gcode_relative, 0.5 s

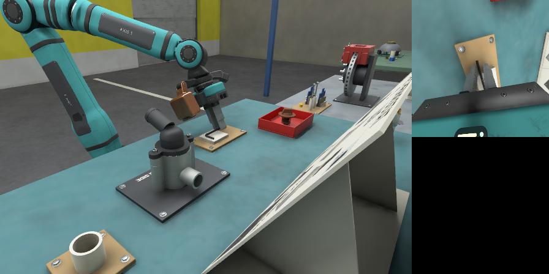R 375 240 867, 43 16 -89, 85 25 46, 15. Camera 958 -187 1165, -76 49 -42, 55 84 0

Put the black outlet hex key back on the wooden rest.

G91 G1 X-8.0 Y-2.8 Z18.7 A0.0 B0.0 C0.0 S15.1
